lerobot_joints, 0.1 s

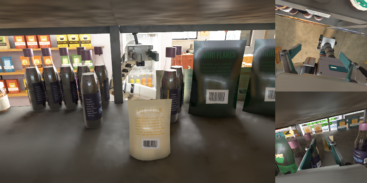R joints 161 69 -113 94 98 -57 42, 595 -494 1659, 100 7 -1, 7 -100 0, 41. L joints 152 38 -98 98 -95 147 -172, 327 218 1437, 0 0 -100, 0 -100 0, 144. Torso joints 366. Camera 1150 -567 1725, -95 7 -31, 8 100 -2
{"right_j1.pos": 160.7, "right_j2.pos": 68.8, "right_j3.pos": -112.7, "right_j4.pos": 93.8, "right_j5.pos": 97.9, "right_j6.pos": -56.5, "right_j7.pos": 42.4, "right_grip.pos": 29, "left_j1.pos": 152.0, "left_j2.pos": 38.3, "left_j3.pos": -97.5, "left_j4.pos": 98.1, "left_j5.pos": -94.9, "left_j6.pos": 147.1, "left_j7.pos": -171.5, "left_grip.pos": 100, "t1.pos": 365.8}

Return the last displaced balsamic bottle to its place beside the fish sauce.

{"right_j1.pos": 162.0, "right_j2.pos": 66.6, "right_j3.pos": -115.1, "right_j4.pos": 95.8, "right_j5.pos": 85.7, "right_j6.pos": -64.2, "right_j7.pos": 57.9, "right_grip.pos": 29, "left_j1.pos": 152.0, "left_j2.pos": 38.3, "left_j3.pos": -97.5, "left_j4.pos": 98.1, "left_j5.pos": -94.9, "left_j6.pos": 147.1, "left_j7.pos": -171.5, "left_grip.pos": 100, "t1.pos": 365.8}
